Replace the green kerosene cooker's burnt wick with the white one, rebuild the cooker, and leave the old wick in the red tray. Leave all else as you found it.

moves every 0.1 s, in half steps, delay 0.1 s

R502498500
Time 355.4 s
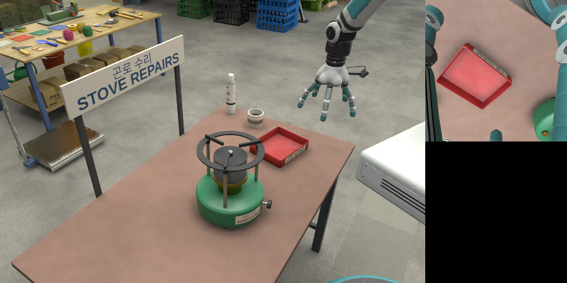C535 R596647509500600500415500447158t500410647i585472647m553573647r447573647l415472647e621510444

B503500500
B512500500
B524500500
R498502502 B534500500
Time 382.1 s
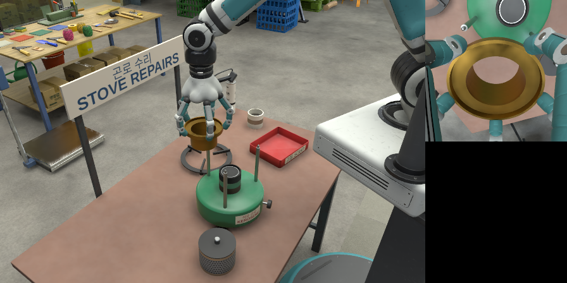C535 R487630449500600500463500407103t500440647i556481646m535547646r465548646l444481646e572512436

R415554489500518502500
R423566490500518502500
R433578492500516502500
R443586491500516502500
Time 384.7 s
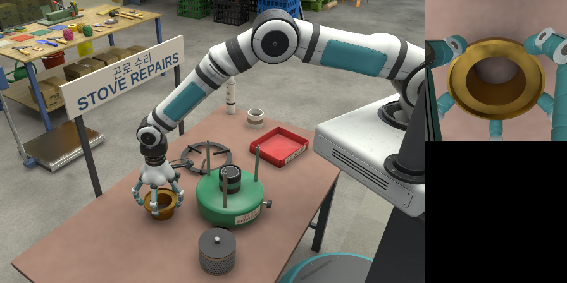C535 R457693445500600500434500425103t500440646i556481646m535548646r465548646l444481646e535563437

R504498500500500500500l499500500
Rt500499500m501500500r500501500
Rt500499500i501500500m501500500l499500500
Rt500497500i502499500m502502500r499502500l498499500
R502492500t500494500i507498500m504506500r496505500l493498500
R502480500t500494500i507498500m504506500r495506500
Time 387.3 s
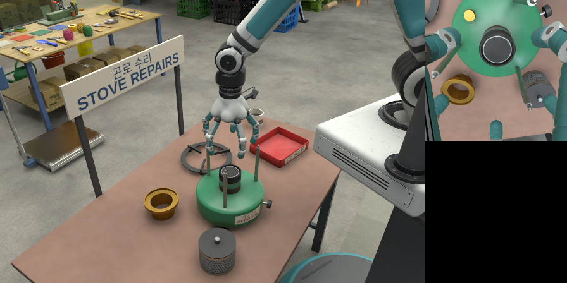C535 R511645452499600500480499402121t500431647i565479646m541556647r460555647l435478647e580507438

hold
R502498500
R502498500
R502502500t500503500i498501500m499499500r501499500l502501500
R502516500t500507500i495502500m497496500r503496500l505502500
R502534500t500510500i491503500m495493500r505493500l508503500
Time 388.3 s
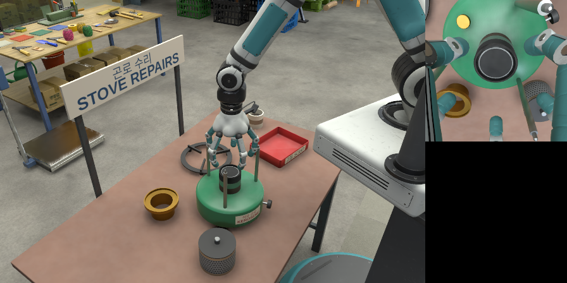C535 R511658452500600500481500402099t500443647i554482646m534547647r466546647l445482646e570513440

R502564500t500507500i489504500m493491500r507490500l511504500
R502542500t500509500i489504500m493490500r507490500l511503500
R504520500t500510500i489504500m493490500r507490500l511503500
Rt500511500i495501500m496495500r503496500l505501500
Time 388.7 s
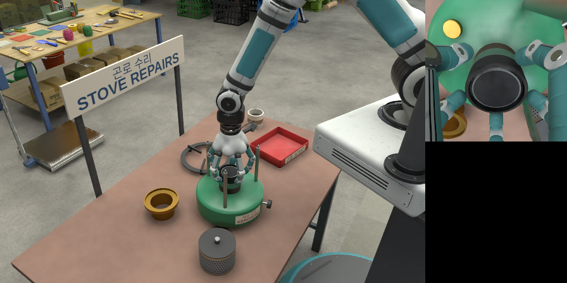C535 R511674452500600500481500402072t500452647i540487647m525534647r476534647l460487647e560522442

Rt500511500i500499500m500500499r500500499l499500500
Rt500501499i495502498m497495498r504495498l505502498
Rt500508496i482506493m489484493r512484493l519506493
Rt500518492i469510486m481473486r520473486l531510486
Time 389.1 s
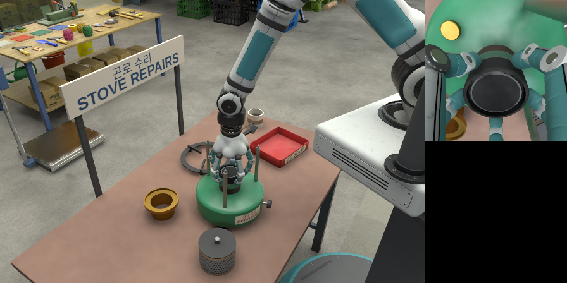C535 R511674452500600500481500402065t500460646i538488646m524533646r476533647l462488646e560522442

Rt500524490i463512481m477468481r524468480l537512481
Rt500523490i464512481
Rm478470481
hold
R502494500
R502482500
R502464500
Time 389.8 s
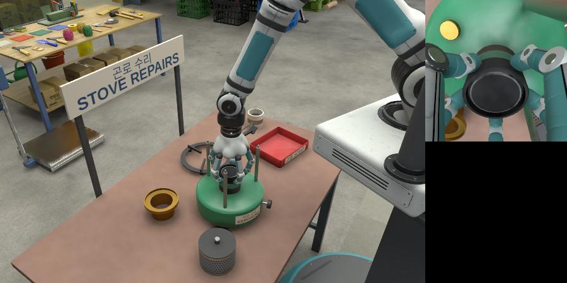C535 R511674452500600500481500402061t500461645i536488646m522531646r477531646l463487646e560522442

R502436500
R502414500
R502396502
R504380502
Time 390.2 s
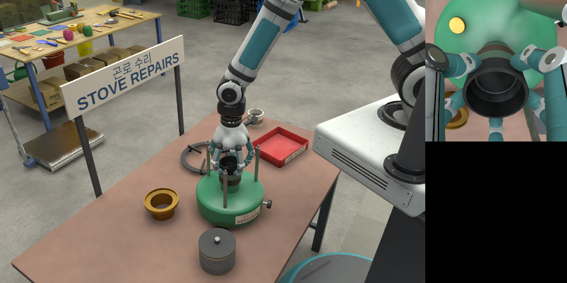C535 R511663452500600500481500402061t500461645i536488646m523531646r477531646l463487646e567515440

R509382510
R515410519
R524432537
R535446552
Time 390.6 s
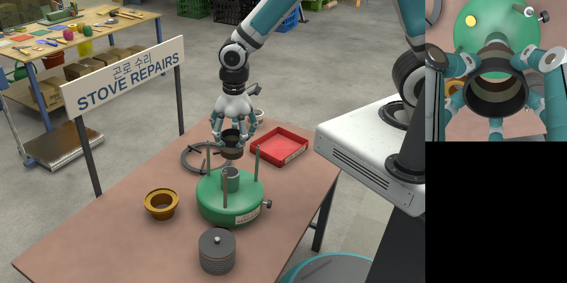C535 R513640454499600500481500402061t500461645i536488646m523531646r477531646l463487646e584505438

R548466567
R557486579
R559506585
R559520585
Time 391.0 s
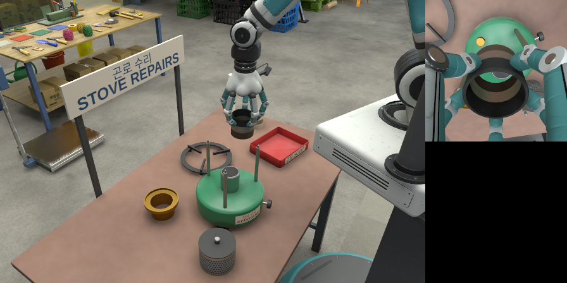C535 R522632468499600499481499402061t500461645i536488646m523531646r477531646l463487646e593502440

R559532583
R557538581
R555544579
R555548577
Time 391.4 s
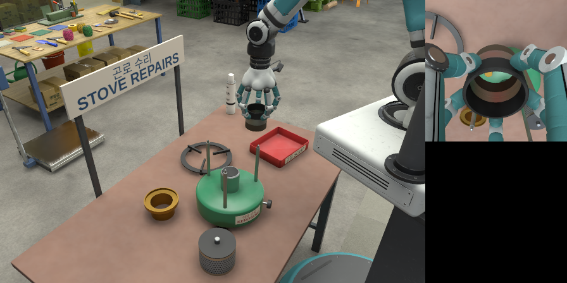C535 R534639487500600499481499402061t500461645i536488646m523531646r477531646l463487646e594503447

R554554575
R552558573
R550560571m477471481l536513480
R548562569
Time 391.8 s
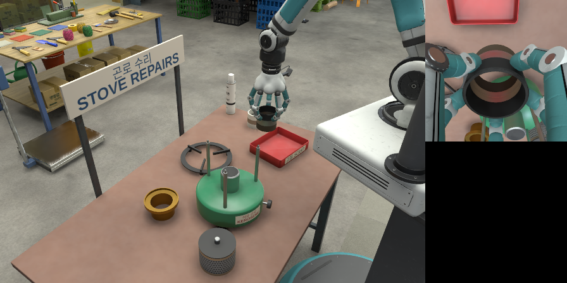C535 R546651504500600499481499402061t500461645i536488646m523531646r477531646l463487646e590508459

R546566567
R544570566
R544574560
R541578554
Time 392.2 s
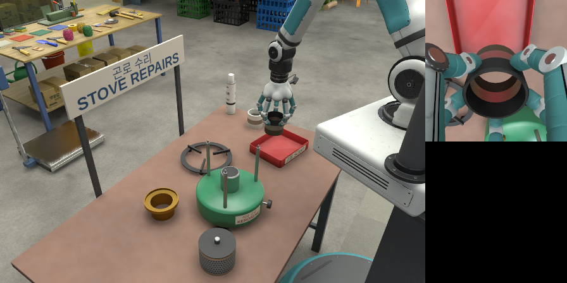C535 R557668520500600499481499402061t500461645i536488646m523531646r477531646l463488646e587520479

R535584546
R526584539
R515572521
R508556508
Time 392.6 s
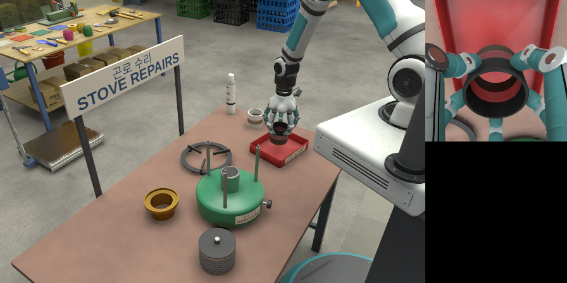C535 R563684529500600499481499402061t500461645i536488646m523531646r477531646l463488646e586531489

R504536500
R502522498
hold
hold
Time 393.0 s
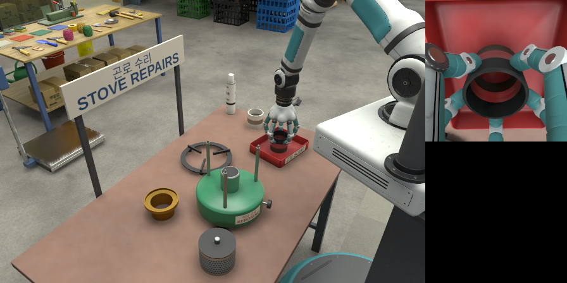C535 R564693530500600500481500402061t500461645i536488646m523531646r477531646l463488646e584537494

hold
Rt500511496i481507493m487484493r512483493l520507493
R502500498t500500501i499500500m500499500r500499500l501500500
R502498498t500499500i501500500m500501500r500501500l499500500
hold
Rt500500499m500500499r500500499
Rt500499500i500500499r500500499l500500499
Rt500495500i504499500m503504500r497504500l496499500
R502494500t500490500i510497500m506509500r494509500l490497500
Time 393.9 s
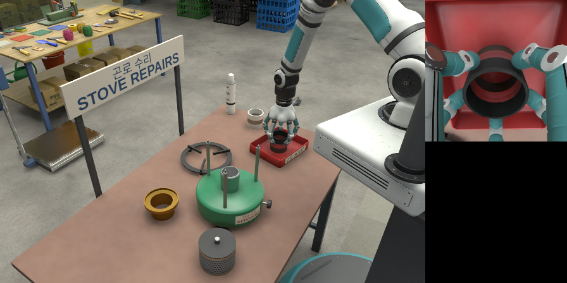C535 R564693530500600500481500402066t500459645i539487646m524533646r476533646l461487646e584537494

R502480500t500488501i513496501m508511501r492511501l487496501
R500466500t500488501i513496501m507511501r493510501l488496501
R500454500t500492501m505507500r495507500l492498500
R500446502l496499500
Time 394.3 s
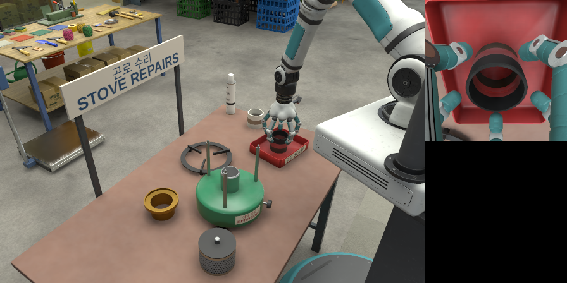C535 R563689531500600500481500402092t500446646i551483647m532543647r468544647l449483647e585534492

R493454520
R484466543
R474478568
R467486584
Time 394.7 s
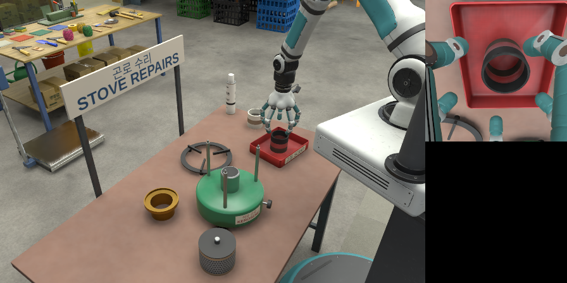C535 R561679537500600500481500402100t500442647i555482647m534547646r466547646l445482647e587531490

R465490592
R463494594
R463498594
R463502592
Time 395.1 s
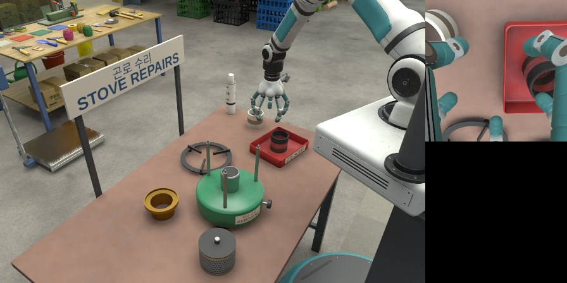C535 R553678555500600499481499402100t500442647i555482647m534547646r466547646l445482647e585539496

R467506584
R470510574
R481514551
R490516527
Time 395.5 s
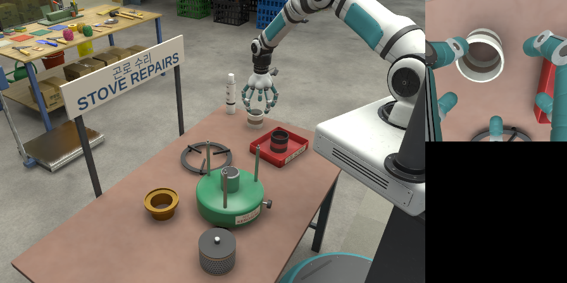C535 R545680575500600499481499402100t500442647i555482647m534547646r466547646l445482647e582556504

R497508510
hold
R502498500
hold
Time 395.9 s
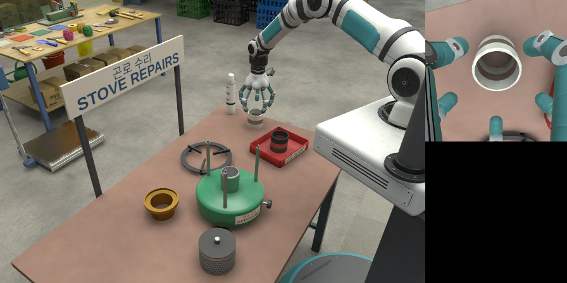C535 R544682577500600500481500402100t500442647i555482647m534547646r466547646l445482647e582558504

R502502498t500502500i498501500m499498500r501498500l502500500
R504510498t500505500i495502500m497496500r503496500l505502500
R506522498t500509500i492503500m495493500r505493500l508503500
R506536500t500510500i490503500m494491500r506491500l510503500
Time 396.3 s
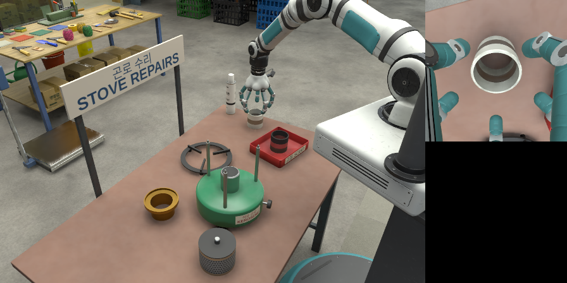C535 R544684577500600500481500402094t500445647i552483647m532545646r467545646l448483647e582559504

R504544500t500511500i489503500m493491500r507491500l511503500
R502540498t500511500i489503500m493491500r507491500l511504500
R502528500t500511500i489504500m493491500r507491500l511504500
R502514500t500502499i496501499m499498500r502498500l503501499
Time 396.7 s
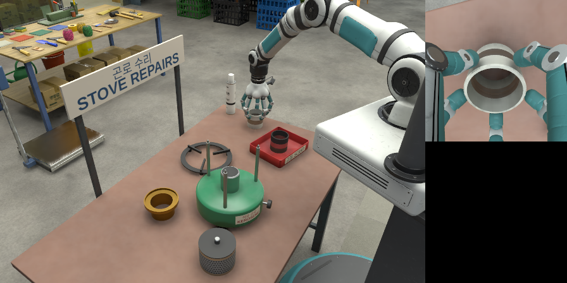C535 R545693577500600500481500402068t500459647i539487647m525534646r475534646l460487647e581565506

R502504498t500506498i490503497m495493498r505493498l509503497
Rt500512495i483505493m490486494r510486494l517505493
Rt500515495i479507492m487482492r513482492l521507492
hold
hold
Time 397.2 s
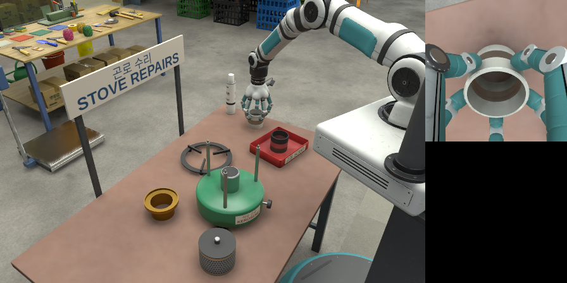C535 R545694577500600500481500402063t500462646i537488646m523532646r477532646l463488646e581567506

R502482498
R502462494
R497440478
R490426459
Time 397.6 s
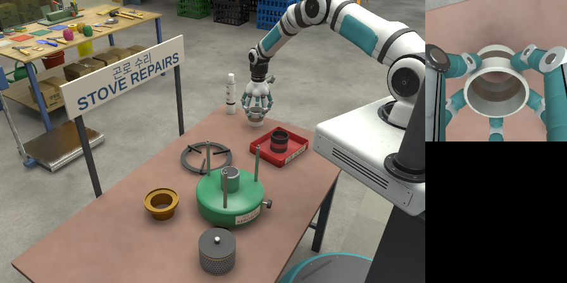C535 R545689576500600500481500402062t500462646i537488646m523532646r477532646l463488646e581564506

R484424437
R479432419
R477440411
R477444407
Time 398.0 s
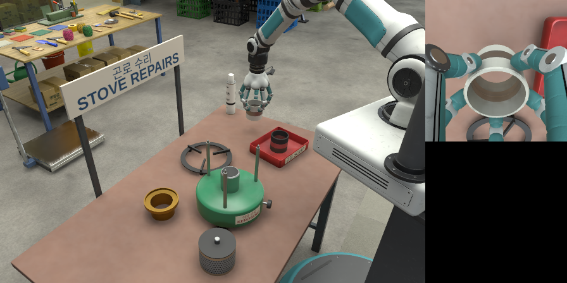C535 R540673562500600500481500402062t500462646i537488646m523532646r477532646l463488646e580545497

R476450405
R476454403
R476456401
R474458401
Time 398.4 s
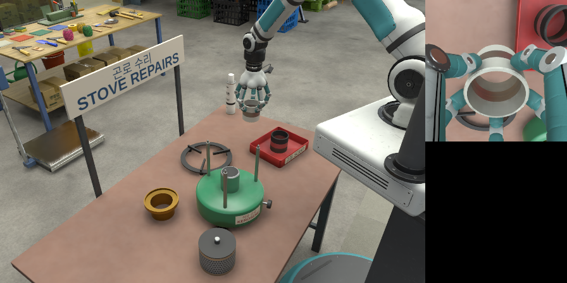C535 R534662538500600500481500402062t500462646i537488646m523532646r477532646l463488646e579527481

R474462401
R476464401
R476464399
R474466399
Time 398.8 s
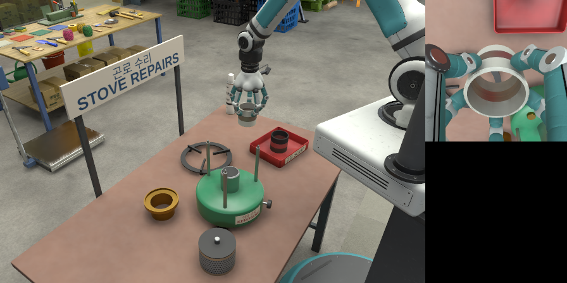C535 R529655519500600500481500402062t500462646i537488646m523532646r477532646l463488646e579519471

R474468399
R474470399
R476472397
R476472397
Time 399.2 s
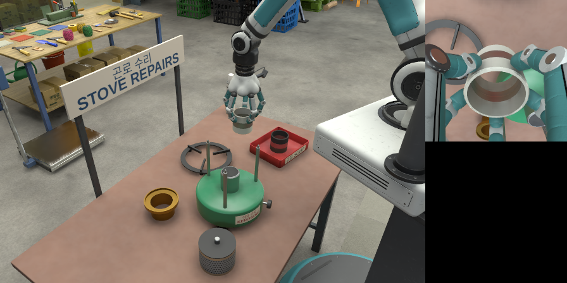C535 R523648497500600500481500402062t500462646i537488646m523532646r477532646l463488646e580512458

R474474397
R474478397
R474482397
R474486397
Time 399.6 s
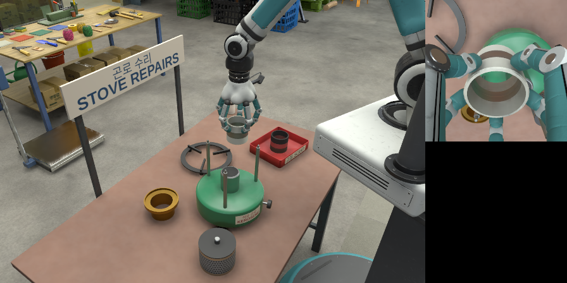C535 R517644474500600500481500402062t500462646i537488646m523532646r477532646l463488646e582508447

R476492403
R481502417
R487514447
R494520474
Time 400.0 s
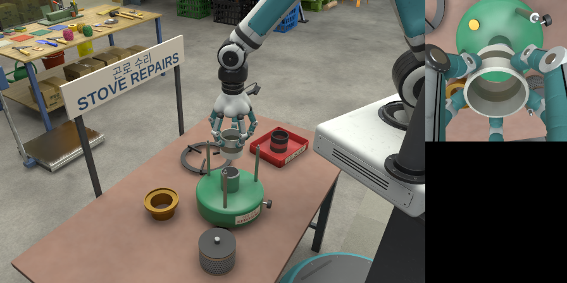C535 R512643454500600500481500402062t500462646i537488646m523532646r477532646l463488646e581507439

R499514490
hold
hold
hold
R502516500t500521492i471510486m481475486r518475486l529509487
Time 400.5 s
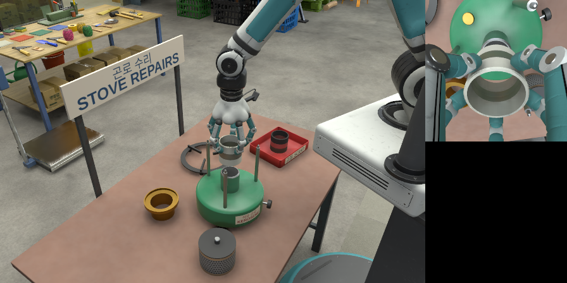C535 R511646452500600500481500402062t500462646i537488646m523532646r477532646l463488646e579508438

R502532500t500525489i466511482m479471482r521471482l534511483
R502540500m478471482
R502536500i466511482
R502530500
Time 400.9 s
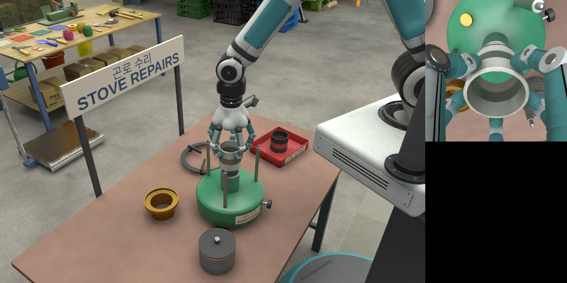C535 R511652452500600500481500402061t500462646i536488646m523532646r477532645l463488646e575510439

R502524500
R502522500
R504524500
R502526500
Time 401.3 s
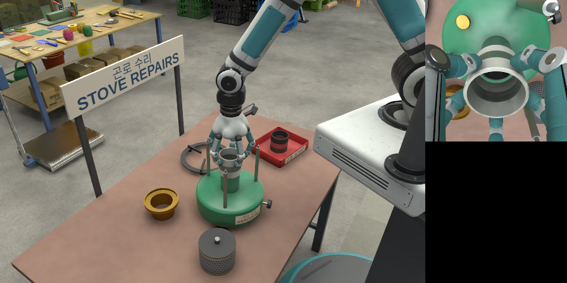C535 R511658452500600500481500402061t500462646i536488646m523532646r477532645l463488646e570513440

R502528500
R502524500
hold
hold
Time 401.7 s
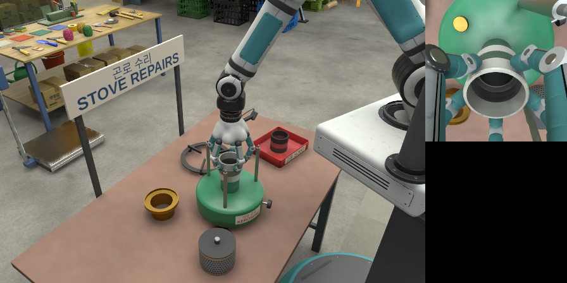C535 R511662452500600500481500402061t500462646i536488645m522532645r477532645l463488646e567515440

hold
R502526500
R502544500
R502554500
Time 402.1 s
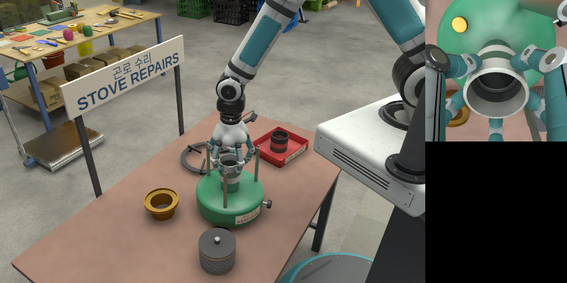C535 R511665452500600500481500402061t500462646i536488645m522532645r477532645l463488646e566516441

R502554500
R504546500
R502534500i467510483m480471482r522471482l534512482
R502522500
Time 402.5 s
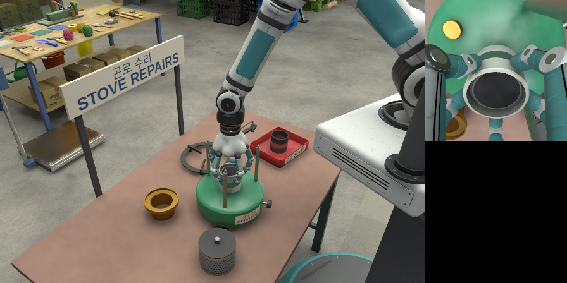C535 R511673452500600500481500402061t500462646i536488645m522532645r476532645l463488646e560521442

Rt500525489i466511482m480471483r521471483
hold
R502512500500500500500
hold
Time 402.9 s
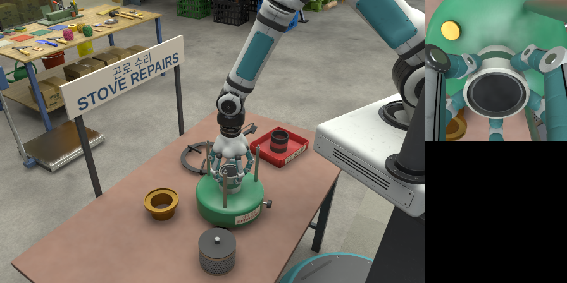C535 R511674452500600500481500402061t500462646i536488645m523532645r477532645l463488645e560522442

hold
R502518500
R502522500
R502522500500500500500
hold
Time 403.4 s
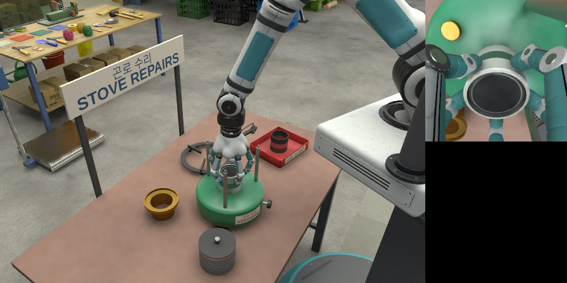C535 R511674452500600500481500402061t500462645i536488645m523532645r477532645l464488645e559522442

hold
R502512500t500519492i473509488m484478489r516478489l527508488
R502502500t500507498i490503497m494492497r506492497l510503497
R502500500t500499500i499500500m500500501r500500501l500500501
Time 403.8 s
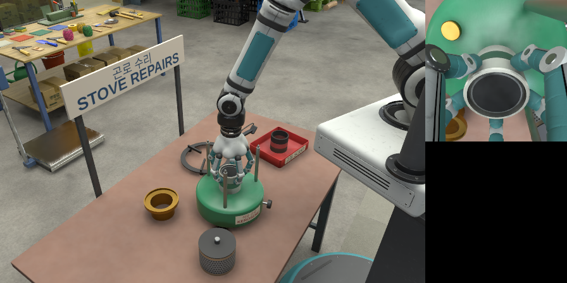C535 R511674452500600500481500402061t500462645i536488645m523532645r477532645l464488645e560522442

Ri500501500m500500501r499500500l499500500
Ri499500500m500500499
Rt500500499i500500499m500500499r500500499
R502498500t500498500i502499500m501502500r499502500l498500500
